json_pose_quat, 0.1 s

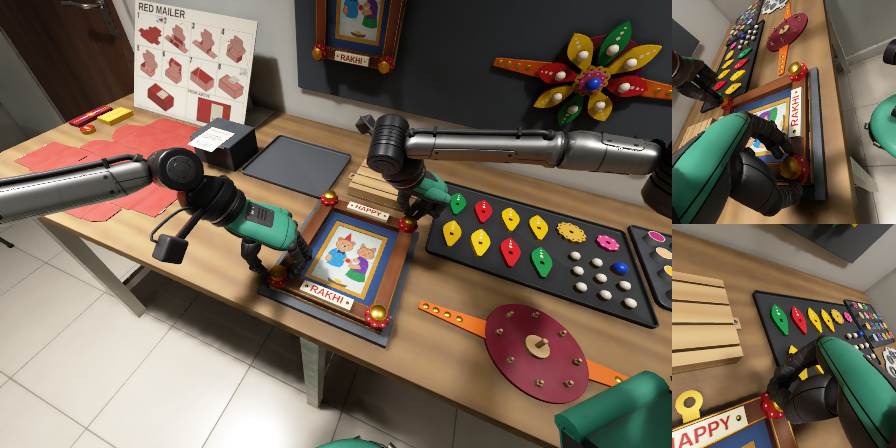R 480 -328 60, 2 -1 -100, 6 -100 1, 0, tips 26 45 121, 25 54 125, 10 57 127, -10 43 56, -22 42 51. L 430 -45 58, 0 -1 -100, 28 96 -1, 36, tips 15 -21 124, 23 -71 125, 6 -72 125, -10 -40 66, -22 -39 60. Base. Head -19 39. Camera 147 -29 471, 63 -25 -73, -32 -94 5
{"right": {"position": [0.480, -0.328, 0.060], "rotation": [0.005, 0.999, 0.031, 0.009], "gripper": 0.000, "thumb": [0.026, 0.045, 0.121], "index": [0.025, 0.054, 0.125], "middle": [0.010, 0.057, 0.127], "ring": [-0.010, 0.043, 0.056], "little": [-0.022, 0.042, 0.051]}, "left": {"position": [0.430, -0.045, 0.058], "rotation": [0.002, 0.142, 0.990, -0.003], "gripper": 0.036, "thumb": [0.015, -0.021, 0.124], "index": [0.023, -0.071, 0.125], "middle": [0.006, -0.072, 0.125], "ring": [-0.010, -0.040, 0.066], "little": [-0.022, -0.039, 0.060]}, "base": [0.000, 0.000, 0.000], "head": [-0.335, 0.681]}

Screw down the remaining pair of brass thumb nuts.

{"right": {"position": [0.475, -0.325, 0.058], "rotation": [0.001, 0.999, 0.034, 0.002], "thumb": [0.019, 0.062, 0.113], "index": [0.020, 0.041, 0.119], "middle": [0.005, 0.040, 0.118], "ring": [-0.010, 0.042, 0.056], "little": [-0.021, 0.042, 0.051]}, "left": {"position": [0.429, -0.045, 0.059], "rotation": [0.002, 0.148, 0.989, -0.001], "gripper": 0.028, "thumb": [0.015, -0.025, 0.124], "index": [0.023, -0.067, 0.125], "middle": [0.006, -0.067, 0.125], "ring": [-0.010, -0.041, 0.065], "little": [-0.021, -0.039, 0.060]}}
